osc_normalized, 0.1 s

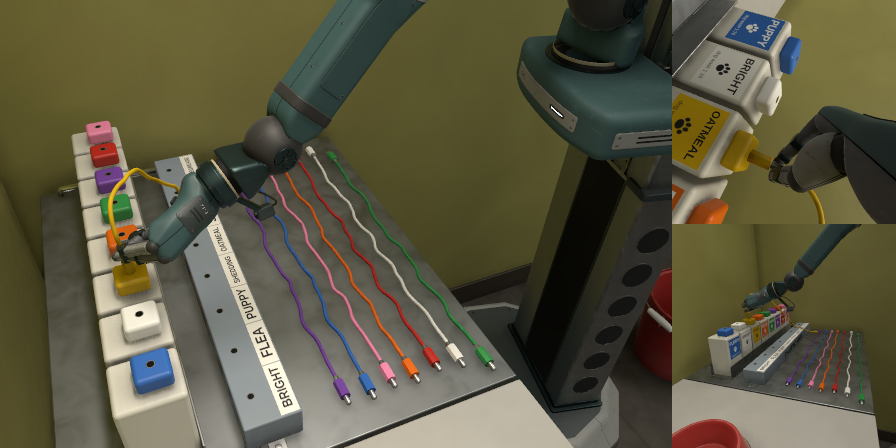R 810 261 213, 83 -29 -47, 33 94 1, 0, tips 13 39 124, 17 53 126, 7 45 63. Base. Camera 636 862 726, -13 -76 -64, -99 16 1

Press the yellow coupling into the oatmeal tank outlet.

[0.000, 0.000, 0.000, 0.000, 0.000, 0.000, 1.00, -0.009, -0.081, 0.031, -0.016, 0.087, 0.037, 0.000, -0.003, 0.022, 0.000, 0.000, 0.000]
